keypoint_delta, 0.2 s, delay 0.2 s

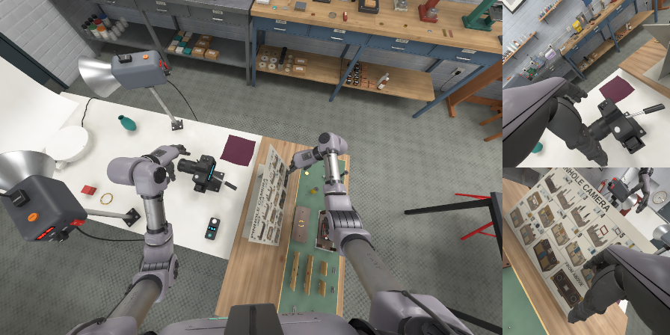R 228 791 295, -8 100 -1, -98 -8 -18, 55, tips 15 -1 126, 25 96 127, 5 42 88, -11 40 66, -27 37 59. L -285 620 251, 0 100 0, -29 0 -96, 96, tips 15 12 123, 26 -105 124, 5 -106 125, -16 -106 122, -40 -102 103. Base. Head -3 69. Camera 939, 0 93 36, 100 0 0

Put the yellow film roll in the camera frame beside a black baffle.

R500500500516501503484499497t500489497i501508498m500501487r500500500l500500499 L500500500 B500500500
